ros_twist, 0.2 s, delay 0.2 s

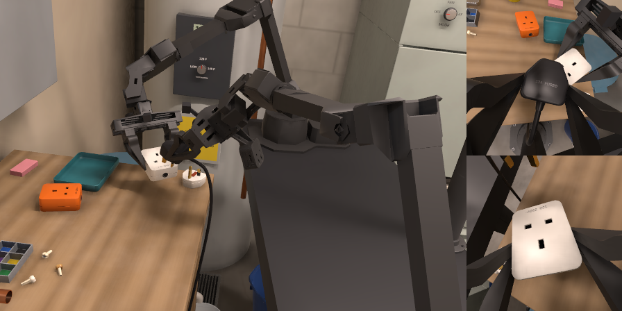R 398 -124 70, -32 58 -75, 90 43 -5, 59. L 355 -47 136, 61 -24 -76, -37 -93 -1, 49. Camera 335 733 527, -10 -89 -45, -99 6 10

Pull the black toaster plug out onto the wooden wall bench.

right_twist: {linear: {x: 0.000, y: -0.017, z: 0.004}, angular: {x: -0.04, y: -0.08, z: -0.21}}
right_gripper: {position: 0.055}
left_twist: {linear: {x: -0.022, y: 0.020, z: -0.122}, angular: {x: -0.01, y: -0.15, z: 0.45}}
left_gripper: {position: 0.039}
